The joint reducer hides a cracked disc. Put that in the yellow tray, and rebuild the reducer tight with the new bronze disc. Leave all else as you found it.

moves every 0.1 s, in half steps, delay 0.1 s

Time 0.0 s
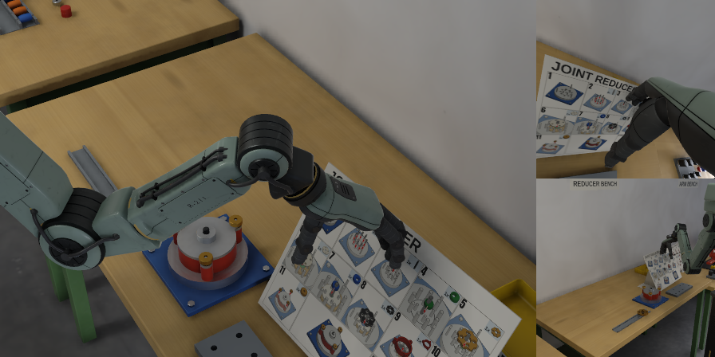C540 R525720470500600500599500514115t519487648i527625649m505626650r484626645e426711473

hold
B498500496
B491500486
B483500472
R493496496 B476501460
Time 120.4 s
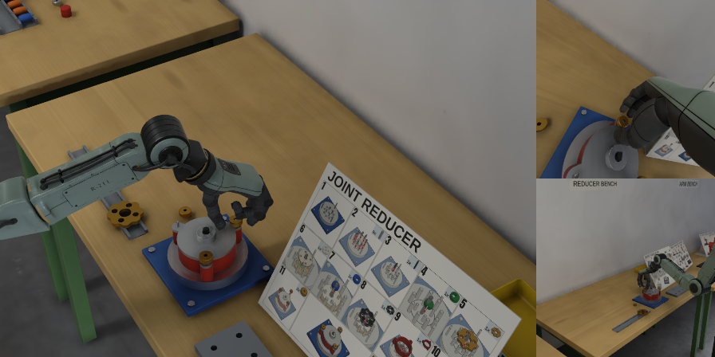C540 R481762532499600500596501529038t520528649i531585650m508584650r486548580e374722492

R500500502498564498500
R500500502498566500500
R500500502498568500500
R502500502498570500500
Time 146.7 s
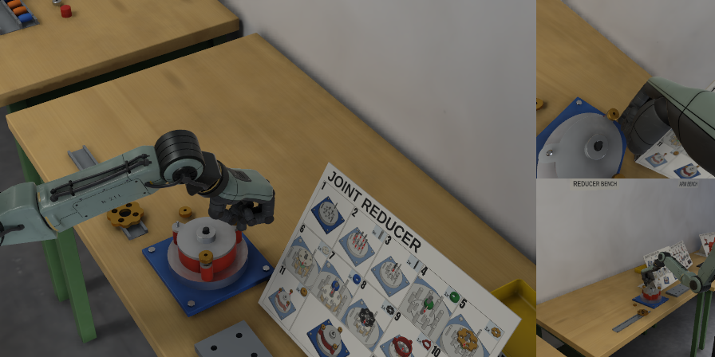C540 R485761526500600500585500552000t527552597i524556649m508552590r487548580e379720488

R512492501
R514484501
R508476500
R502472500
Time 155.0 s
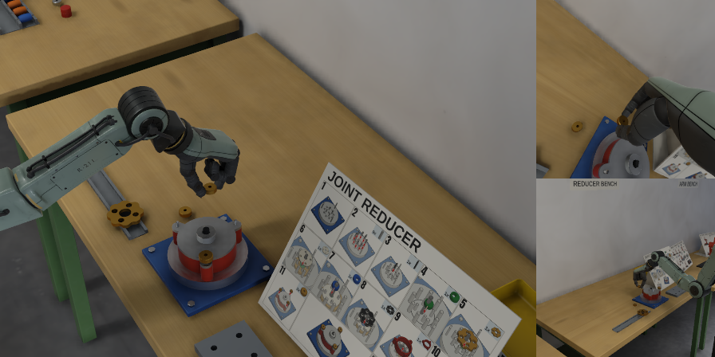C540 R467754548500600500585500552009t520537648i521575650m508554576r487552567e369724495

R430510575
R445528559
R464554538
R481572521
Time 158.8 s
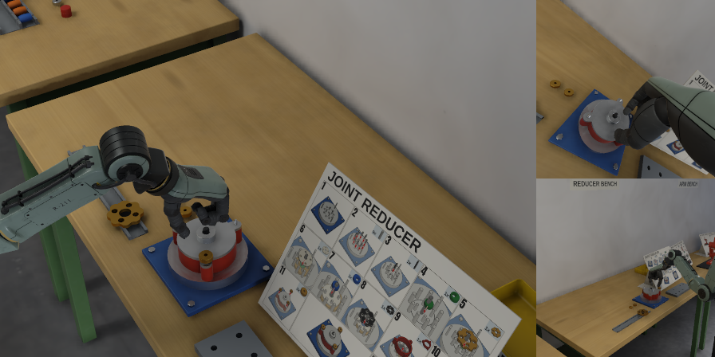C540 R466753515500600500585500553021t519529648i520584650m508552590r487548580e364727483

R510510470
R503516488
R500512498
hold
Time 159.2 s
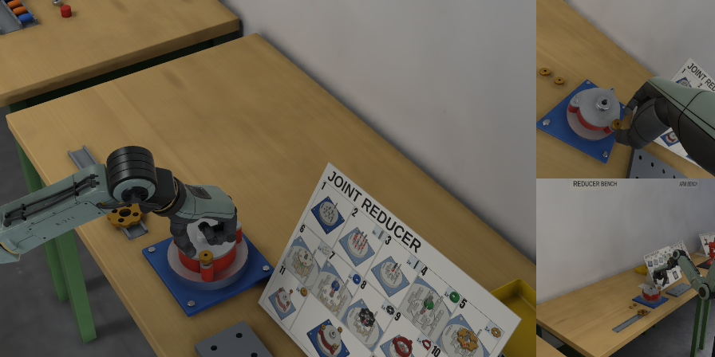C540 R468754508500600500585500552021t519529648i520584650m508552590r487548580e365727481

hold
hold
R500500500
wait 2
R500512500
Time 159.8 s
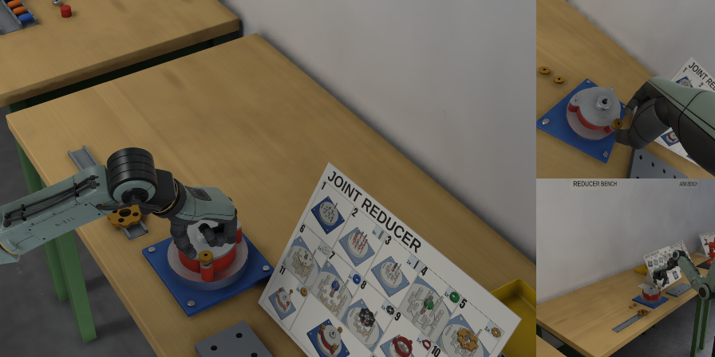C540 R469755507500600500585500552021t519529648i520584650m508552590r487548580e365727481

R502522500
R500526500
R500524500
R500514500
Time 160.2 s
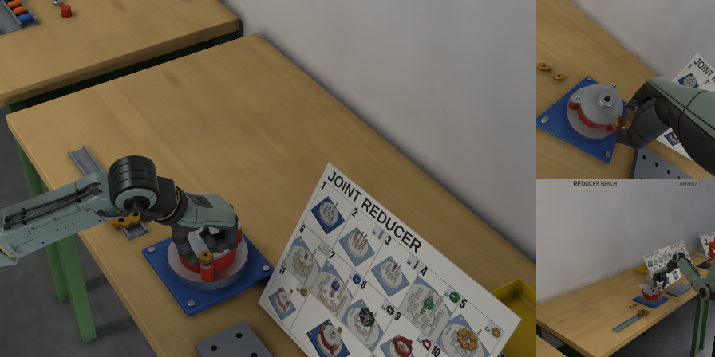C540 R469760507500600500585501552021t519529648i520584650m508552590r487548580e364727481

hold
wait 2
Rt500504500i500496500
Rt500507500i500492500
Rt500510500i501490500
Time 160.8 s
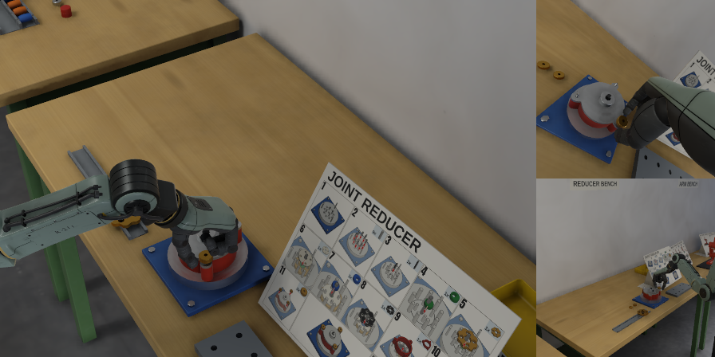C540 R469761508500600500585500552019t519529648i520583650m508552590r487548580e363727481

Rt500509500i501490500
Rt500501499i500497499m499500499r500500499
Rt501505498i501494497m500500497r500500497
Rt501510497i502490496m500500496r500500496
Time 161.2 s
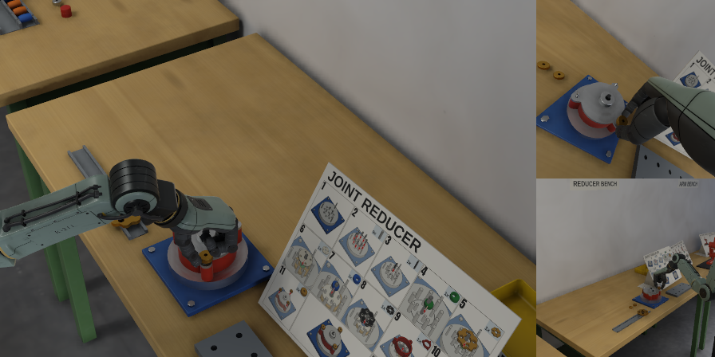C540 R469761508500600500585500552009t519536649i521576651m508552589r487548580e363727481

Rm500500496r500500496
Rt501511497m500500496r500500497
Ri501490498m500500496r500500497
Rm500500496r500500497
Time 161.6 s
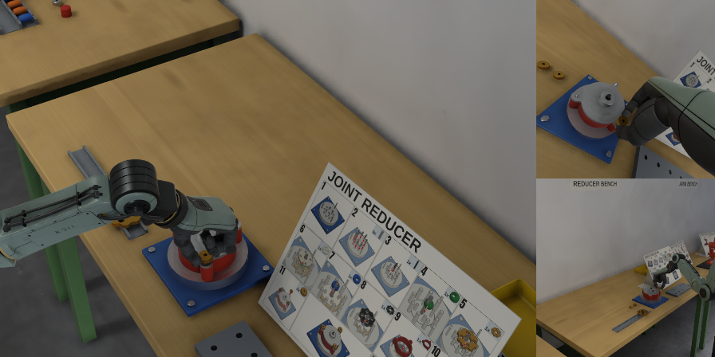C540 R469761507500600500585500552008t520536648i521575649m508553584r487548575e363727481

Rm500500496r500501497
Rm500500496r500501497
R500496500
R500490500m500501497r500501497
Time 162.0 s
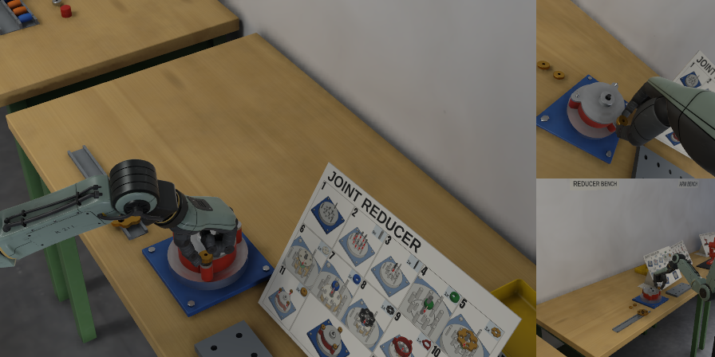C540 R469761507500600500585500552008t520537648i521575650m508553579r487549571e363727481

R500482500
R500478500
R500478500r500502499
R500480500
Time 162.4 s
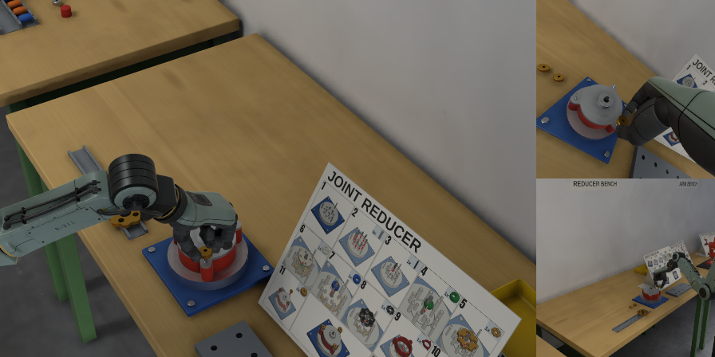C540 R469758508500600500585500552009t520537648i521575650m508554576r487550568e364727481

R500488500
hold
hold
R496500510
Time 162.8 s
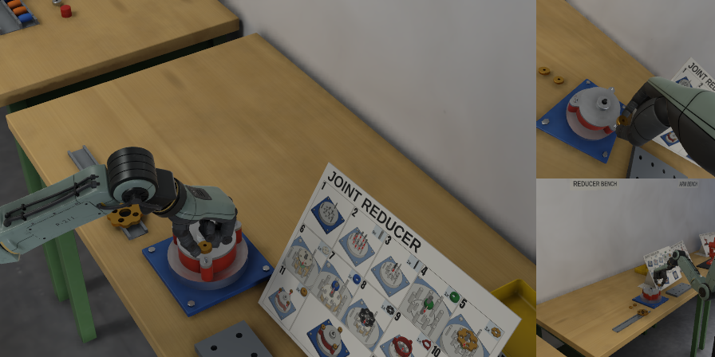C540 R469755508500600500585500552009t520537648i521575650m508554576r487552567e365727481

R491498522
R486498541
R477498561
R468498584
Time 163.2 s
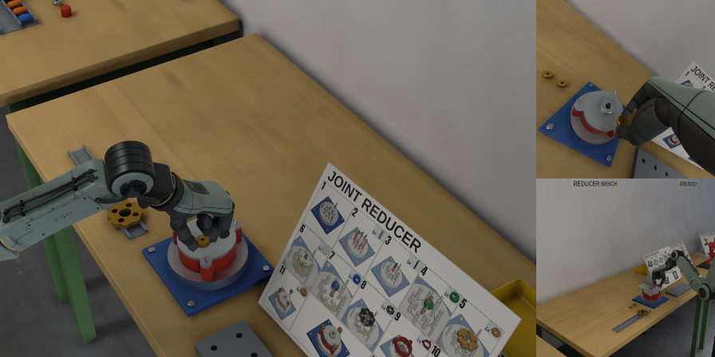C540 R467755513500600500585500552009t520537648i521575650m508554576r487552567e364727483

R463496600
R458494610
R456494614
R456496616
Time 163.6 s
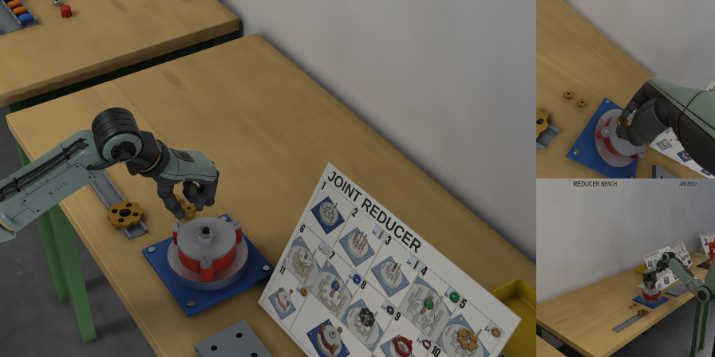C540 R459754534500600499585501552009t520537648i521575650m508554576r487552567e360727488

R458494618
R458496616
R458500610
R465514592
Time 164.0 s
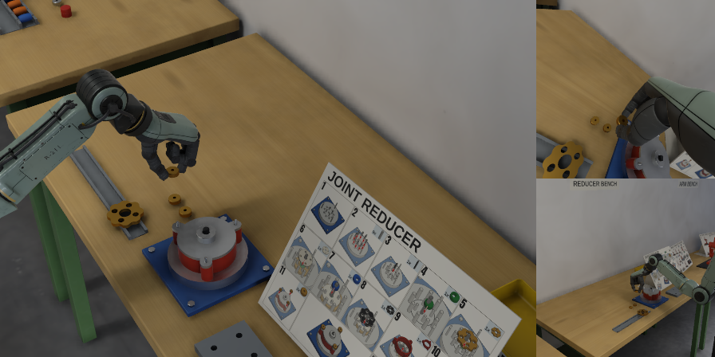C540 R449753560500600499585501552008t520537648i521575650m508554576r487552567e360727496

R472532571
R482554545
R491570524
R498578508
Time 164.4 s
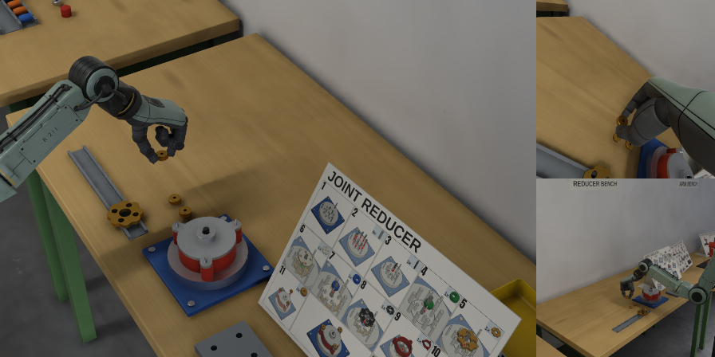C540 R443760577500600499585501552008t520537648i521576650m508554576r487552567e359726501

R500576500
R500562496
R500546496
R500530496
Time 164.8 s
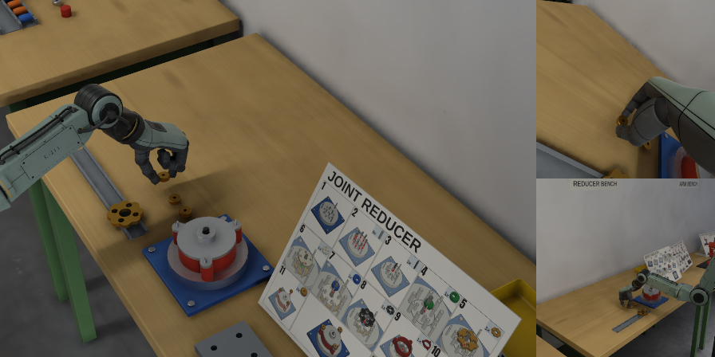C540 R443776578499600499585501552008t520537648i521576650m508554576r487552567e357726500

R500520496t500507499i501491498
Rt500502499i500497499
Rt500500499i500501500
Rt500500499
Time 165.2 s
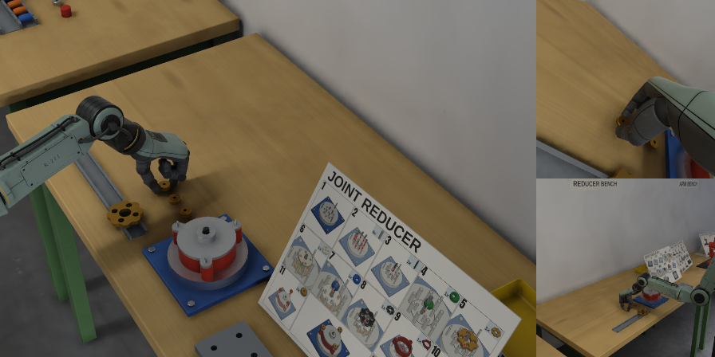C540 R443780578500600500585500552010t520536648i521575650m508554576r487552567e357727499

Ri500502500
Rt501500500
Rt500498500i499504500
Rt500497500i499505500
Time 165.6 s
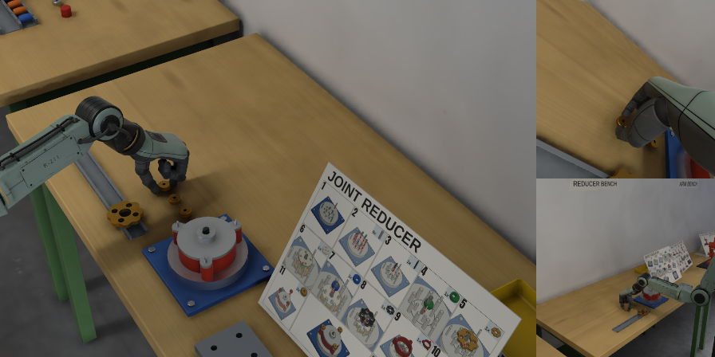C540 R443780578500600500585500552011t520535647i521576650m508554576r487552567e357727499

hold
Rt500500501i499504500
Rt500501500i499504501
hold
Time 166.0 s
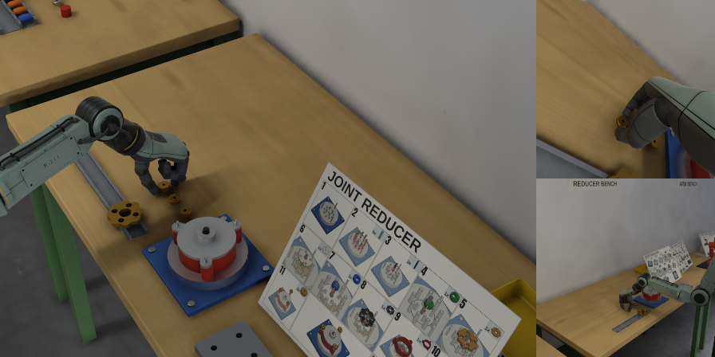C540 R443780578500600500585500552016t520532648i520580649m508554576r487552567e357727499

hold
R500492500t500498500i499505500m500500502r500499502
R500478500t500493501i499509500m500499507r500498506
R502456500t500493501i500506500m500500507r500499506
R502434496t500494501i500502500m500500507r500499507
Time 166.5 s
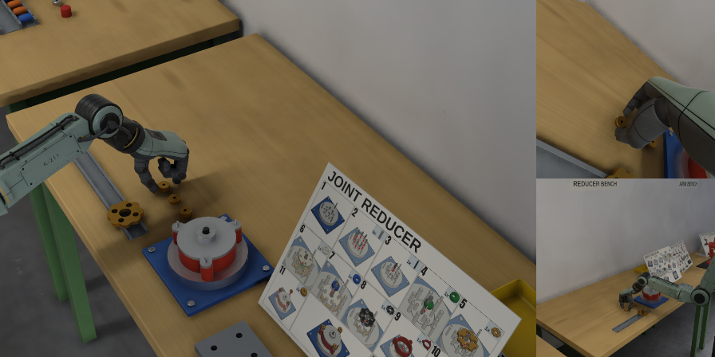C540 R443779577500600500585500552018t520532648i520585650m508553577r487551569e357727499

R507418484i500499500m500500506r500499506
R516412469m500499505r500498505
R529424443m500500503
R538442420
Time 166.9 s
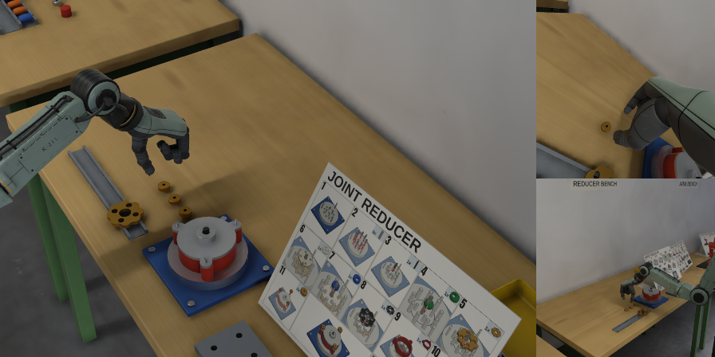C540 R444761574500600500585500552027t520525649i519588650m508552588r487549578e358726499

R545466400r500500501
R552484388
R554494385
R554500387
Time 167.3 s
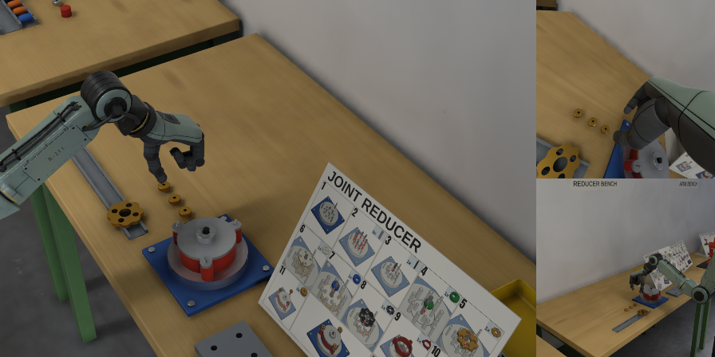C540 R454753553500600500585500552027t520525649i519588650m508553589r487548580e361727494

R549500398
R542500412
R531502432
R522506451
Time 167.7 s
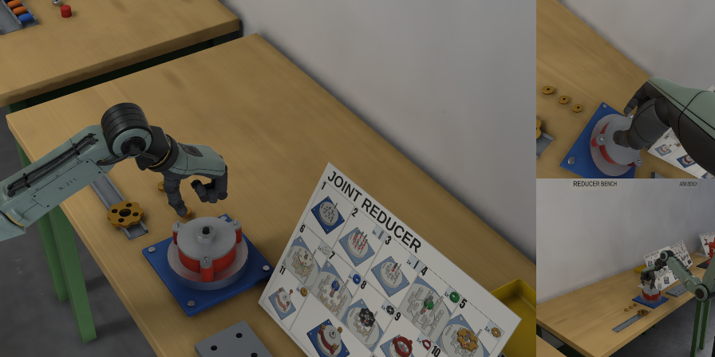C540 R465753530500600500585500553027t520525649i519588650m508553589r487548580e365726488

R511512473
R504516490
R500512498
hold
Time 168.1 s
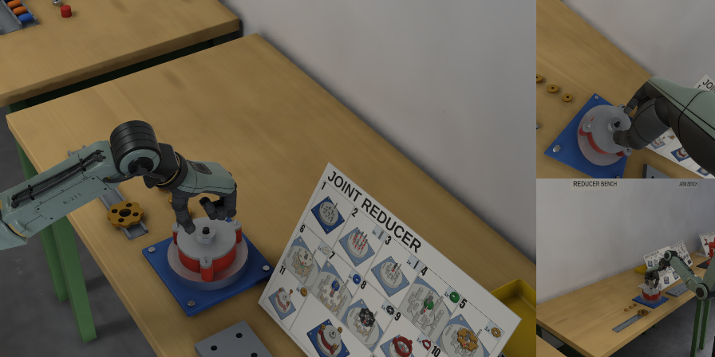C540 R468755523500600500585500552027t520525649i519588650m508553589r487548580e366726486

hold
hold
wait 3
R500506500
R500514502
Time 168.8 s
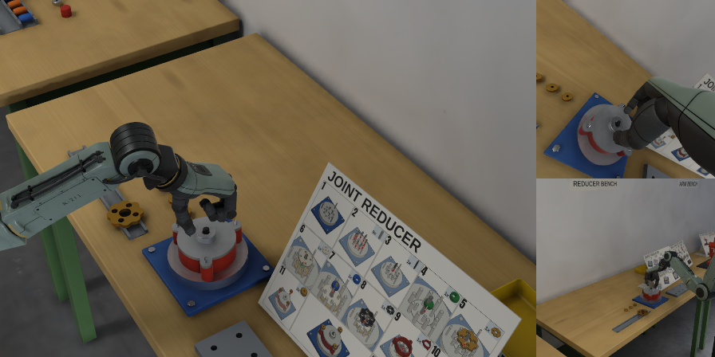C540 R468756523500600500585500552027t520525649i519588650m508553589r487548580e366726486

R500522502
R500524500
R500522500
R500516500
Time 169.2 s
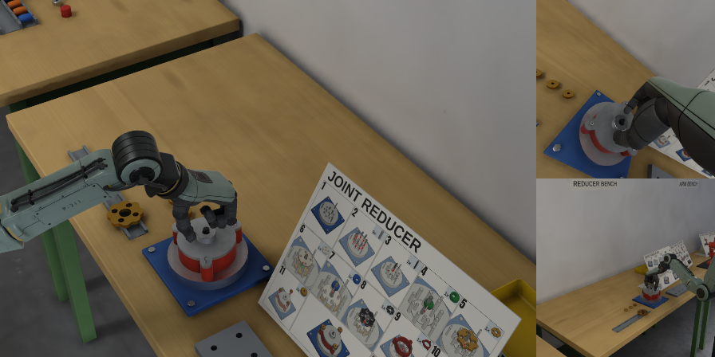C540 R468760523500600500585501552027t520525649i519588650m508553589r487548580e365726486

R500508500
hold
Rt500502500i500498500
Rt500506500i501495500
Rt500509500i501491500
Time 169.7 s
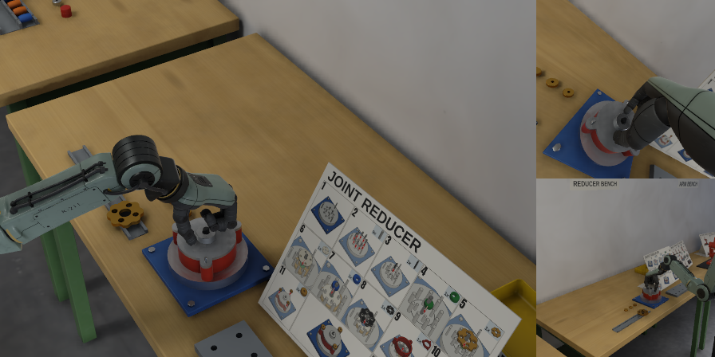C540 R468762523500600500585500552026t520525649i519588650m508553589r487548580e364727485

Rt500510500i501489500
Rt500501500i500495500
Rt500507498i500494498m500500499r500500498
Rt501515496i502487496m500500496r500500496
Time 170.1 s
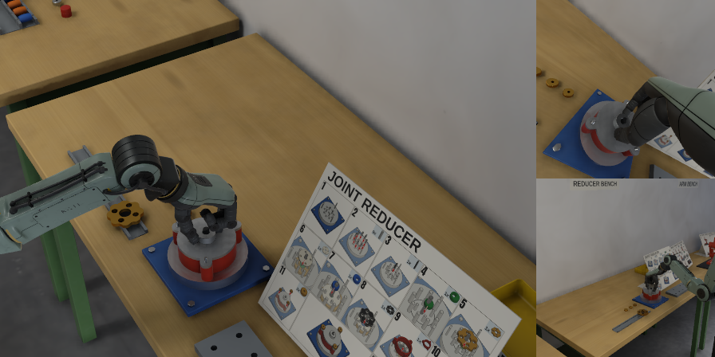C540 R468762523500600500585500552018t520530650i520582651m508553589r487548580e364727485

Rt502521494i503482494
Rm500500496r500500496
Rt502522494i503481495m500500496r500500497
Rt501518495i502483496m500500496r500500497
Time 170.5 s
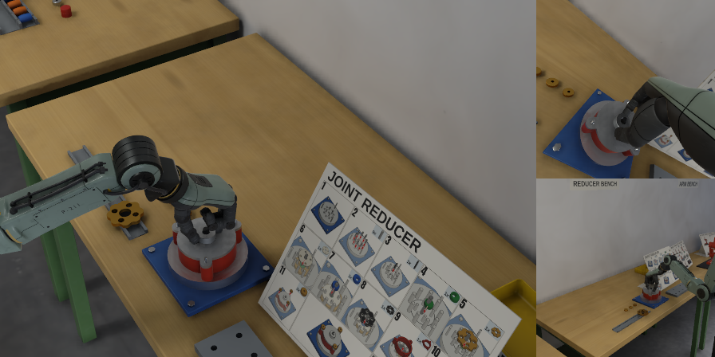C540 R468762523500600500585500552016t520532649i520581650m508553585r487548575e364727485

Rt501512498i502489498m500500496r500501497
Rt500510498i501491498m500500496r500501497
Rt501510498m500500497r500501497
R500496500i501491498m500501497r500501497
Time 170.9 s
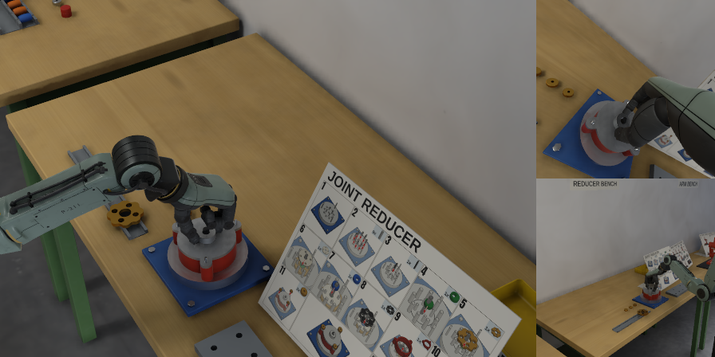C540 R468762523500600500585500552017t519531649i520581650m509553579r487549571e364727485

R500488500
R502476500t501511498i502490498m500501498r500501498
R502468500t501513497i502488497r500502499
R500458500t501515496i502486496
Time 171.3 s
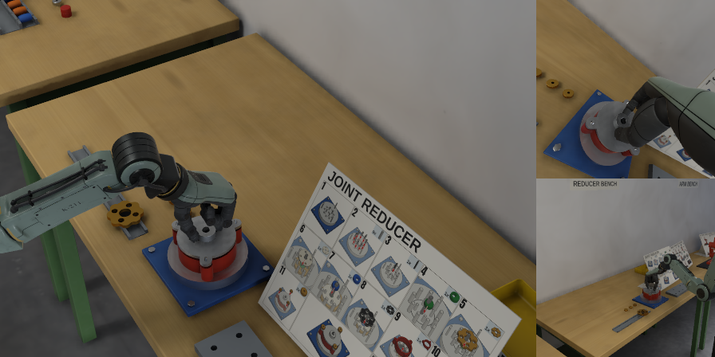C540 R468760523500600500585501552017t520531649i520581650m509554576r487550568e364726485

R500454500t501517496i502484496
R500460500t502519495i503482495
R500470500t502521494i503480494
R500482500
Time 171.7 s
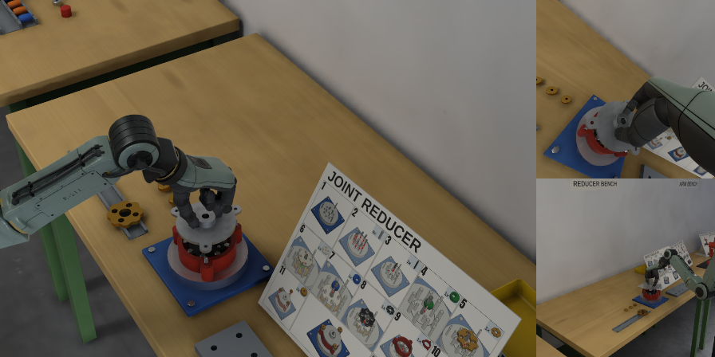C540 R468751523500600500585500552017t520532649i520581650m509554576r487552568e367726486

hold
hold
hold
R501498512
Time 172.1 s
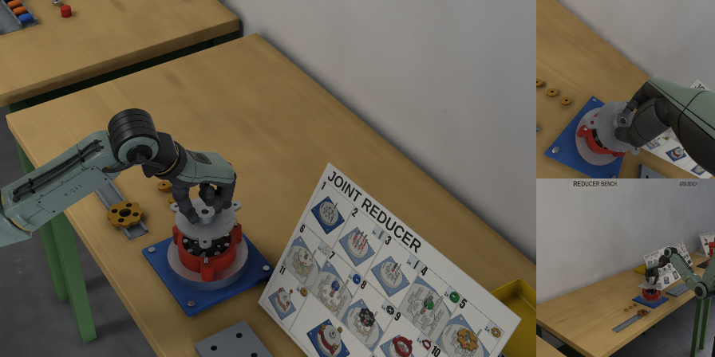C540 R468749523500600500585500552016t520532649i520581650m509554576r487552568e368725486

R503496528
R505494550
R508494575
R511494601
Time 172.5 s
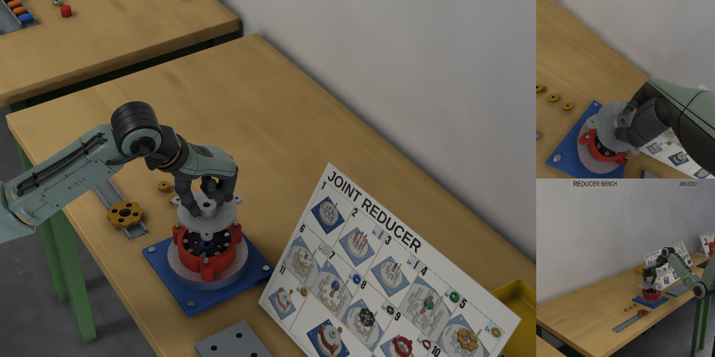C540 R469749530500600500585500552016t520532649i520581650m509554576r487552568e370725489

R514492621
R515490631
R515492631
R512504617
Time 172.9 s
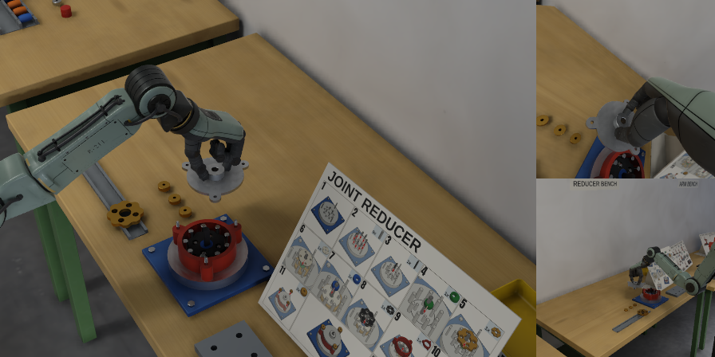C540 R472748555499600499585501552016t520532649i520581650m509554576r487552568e377720500

R511520597
R507546564
R504568538
R501582516
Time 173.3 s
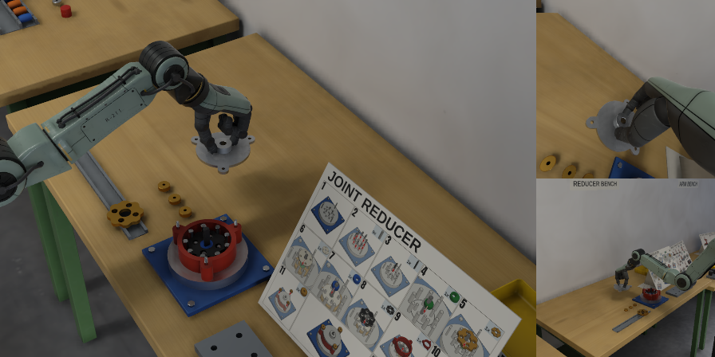C540 R475753577499600499585502552016t520532649i520581650m509554575r487552568e382714511

R500582502
R498570496
R500552496
R500532496
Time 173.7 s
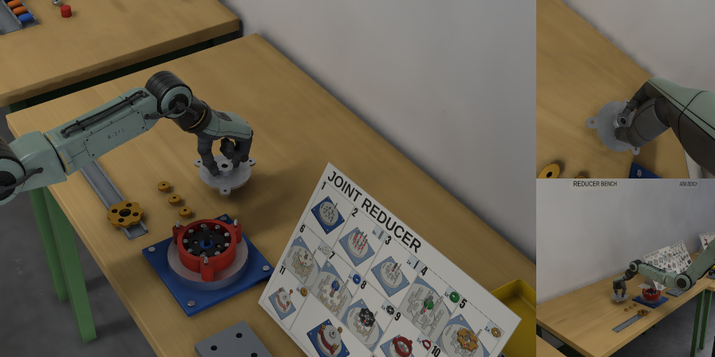C540 R475771579499600499585501552016t520532649i520581650m509554575r487552568e381714511

R500520498t501515496i502485496
Rt501505499i501495499
Rt500499500i500501500
hold
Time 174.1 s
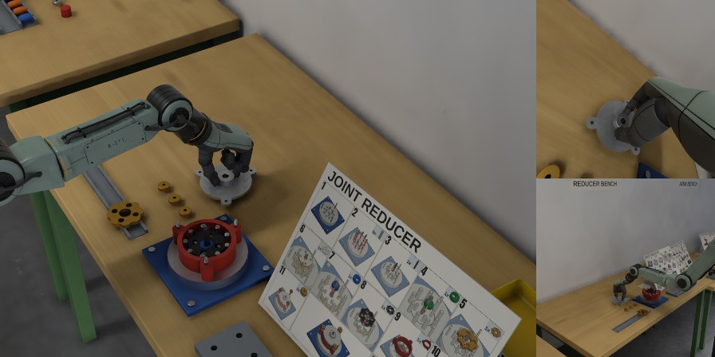C540 R475776579500600500585500552018t520531649i520582650m509554575r487552568e381714511

Ri500501500
Rt500499500
Rt500498500i499503500
Rt500494500i499506500m500499504r500498503
Ri500505500m500498508r500497507
Rt500497500i500501500m500498509r500497508
Rm499500507r500499507
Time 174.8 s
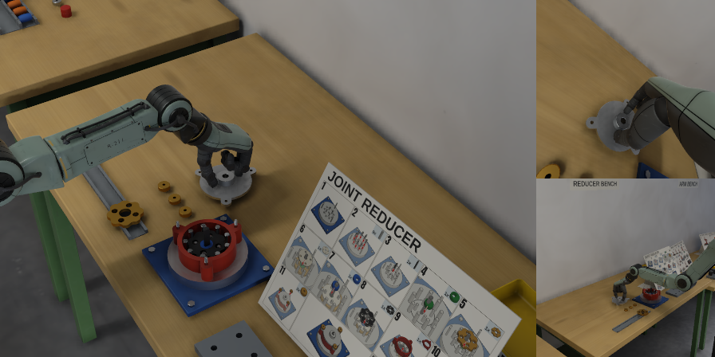C540 R475776579500600500585500552026t519525649i519588650m509553580r487550571e381715510

Ri500499500m499500506r500500505
Rm500500503r500500503
Rm500500503
hold
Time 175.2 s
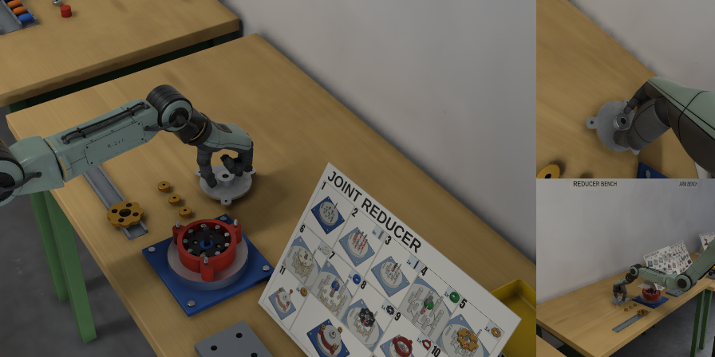C540 R475776579500600500585500552026t519524649i520588650m508552589r487549579e381715510

Rr500500501
R500492500
R500480500
R500462500
R500452500
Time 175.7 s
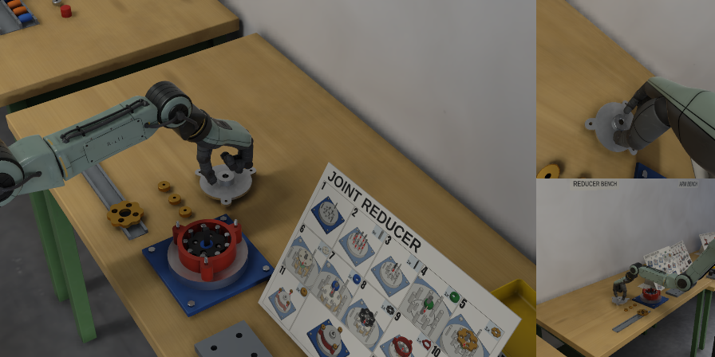C540 R475773579500600500585500552026t519524649i520588650m508552590r487549580e381715510

R500460500
R500474500
R500488500
hold
